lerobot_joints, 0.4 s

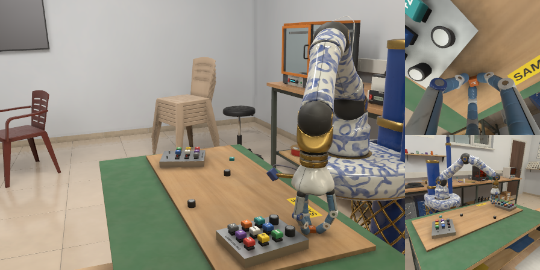R joints -39 44 11 82 -9 55 -149, 441 388 27, 1 0 -100, -94 -35 -1, 19, tips 0 -17 147, 16 9 147, -16 9 147. Torso joints 494. Base. Camera 892 1092 462, -27 -93 -25, -96 28 -4
{"j1.pos": -38.8, "j2.pos": 43.6, "j3.pos": 10.6, "j4.pos": 82.0, "j5.pos": -9.0, "j6.pos": 55.0, "j7.pos": -149.0, "grip.pos": 14, "thumb_x.pos": 0.0, "thumb_y.pos": -16.6, "thumb_z.pos": 147.3, "index_x.pos": 15.5, "index_y.pos": 8.9, "index_z.pos": 147.0, "middle_x.pos": -16.1, "middle_y.pos": 9.4, "middle_z.pos": 147.1, "t1.pos": 494.0, "forward.pos": 0.0, "left.pos": 0.0, "turn_left.pos": 0.0}

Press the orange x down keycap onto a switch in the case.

{"j1.pos": -38.8, "j2.pos": 43.2, "j3.pos": 10.7, "j4.pos": 81.9, "j5.pos": -9.0, "j6.pos": 55.5, "j7.pos": -149.0, "grip.pos": 2, "thumb_x.pos": 0.0, "thumb_y.pos": -11.1, "thumb_z.pos": 144.5, "index_x.pos": 9.2, "index_y.pos": 5.0, "index_z.pos": 143.1, "middle_x.pos": -9.7, "middle_y.pos": 5.5, "middle_z.pos": 143.2, "t1.pos": 494.0, "forward.pos": 0.0, "left.pos": 0.0, "turn_left.pos": 0.0}
